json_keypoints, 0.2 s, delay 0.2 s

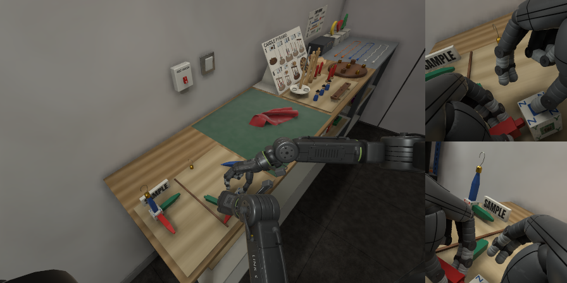R 484 110 905, -20 49 -85, 62 73 27, 31, tips 13 18 104, 20 61 105, 5 61 105, -8 34 56, -18 33 50. L 449 136 880, 20 -26 -95, -81 -59 -1, 10, tips 13 -25 104, 21 -47 105, 6 -48 106, -9 -36 47, -18 -35 43. Camera 151 293 1460, 70 -25 -67, -40 -91 -7
{"right": {"points": [507.4, 51.4, 1007.4, 467.8, 91.1, 898.4, 499.4, 128.3, 912.2], "thumb": [12.9, 17.5, 104.2], "index": [19.8, 60.8, 105.2], "middle": [5.5, 60.9, 104.9], "ring": [-8.1, 33.8, 55.6], "little": [-18.0, 33.1, 50.2]}, "left": {"points": [424.7, 167.1, 993.9, 436.4, 127.5, 880.2, 460.8, 145.2, 880.5], "thumb": [12.7, -24.9, 104.4], "index": [20.5, -47.3, 105.4], "middle": [6.2, -47.9, 105.8], "ring": [-8.9, -35.6, 47.2], "little": [-18.4, -35.1, 43.1]}}

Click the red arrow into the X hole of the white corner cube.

{"right": {"points": [505.3, 52.7, 1000.8, 463.9, 89.9, 890.7, 499.9, 132.3, 906.6], "thumb": [8.2, 10.1, 104.9], "index": [19.8, 61.1, 105.2], "middle": [5.4, 60.2, 105.6], "ring": [-9.0, 33.8, 55.1], "little": [-17.8, 33.1, 50.3]}, "left": {"points": [419.2, 175.7, 993.3, 434.8, 139.0, 879.7, 451.0, 150.8, 879.8], "thumb": [15.9, -46.8, 96.5], "index": [17.6, -35.3, 100.4], "middle": [4.8, -38.6, 101.0], "ring": [-9.1, -35.9, 47.1], "little": [-18.1, -35.2, 43.1]}}
